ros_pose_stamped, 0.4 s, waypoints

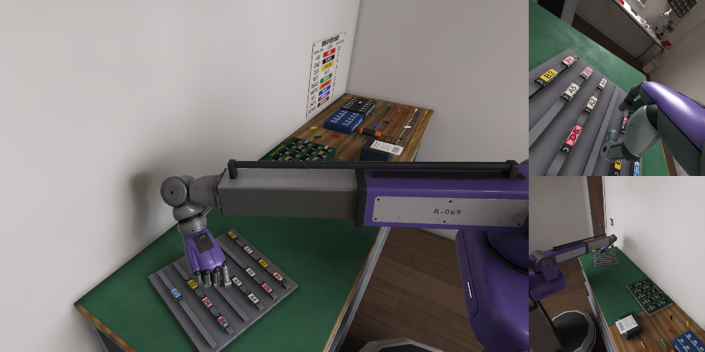R 667 210 44, 1 2 -100, -85 53 0, 18, tips 17 21 105, 17 74 105, 6 36 86, -9 31 78, -18 32 70. Base. Camera 393 607 654, 30 -78 -55, -93 -37 2
pose: {position: {x: 0.6665, y: 0.2101, z: 0.0439}, orientation: {x: -0.483, y: 0.875, z: 0.007, w: 0.012}}
gripper: {position: 0.0184}
thumb: {thumb_x: 0.0170, thumb_y: 0.0214, thumb_z: 0.1047}
index: {index_x: 0.0172, index_y: 0.0739, index_z: 0.1050}
middle: {middle_x: 0.0063, middle_y: 0.0358, middle_z: 0.0862}
ring: {ring_x: -0.0086, ring_y: 0.0314, ring_z: 0.0781}
little: {little_x: -0.0184, little_y: 0.0324, little_z: 0.0701}
base: {forward: 0.0000, left: 0.0000, turn_left: 0.000}

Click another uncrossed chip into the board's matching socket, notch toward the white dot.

pose: {position: {x: 0.6671, y: 0.2566, z: 0.0254}, orientation: {x: -0.526, y: 0.850, z: 0.013, w: 0.022}}
thumb: {thumb_x: 0.0175, thumb_y: 0.0214, thumb_z: 0.1048}
index: {index_x: 0.0172, index_y: 0.0740, index_z: 0.1050}
middle: {middle_x: 0.0062, middle_y: 0.0359, middle_z: 0.0860}
ring: {ring_x: -0.0087, ring_y: 0.0313, ring_z: 0.0779}
little: {little_x: -0.0180, little_y: 0.0320, little_z: 0.0704}
base: {forward: 0.0002, left: 0.0000, turn_left: 0.000}
